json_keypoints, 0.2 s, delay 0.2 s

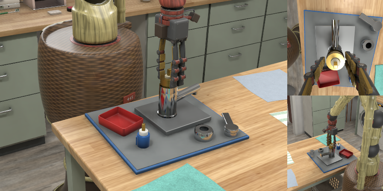R 442 -94 152, 1 -1 -100, 98 -22 1, 57. Camera 1138 -1024 674, -58 68 -45, 76 65 2
{"arm": {"points": [441.5, -93.0, 272.0, 404.9, -85.2, 151.7, 480.1, -102.3, 152.3]}}

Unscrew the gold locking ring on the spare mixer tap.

{"arm": {"points": [442.1, -93.9, 271.8, 428.9, -83.9, 151.8, 455.9, -104.4, 151.9]}}
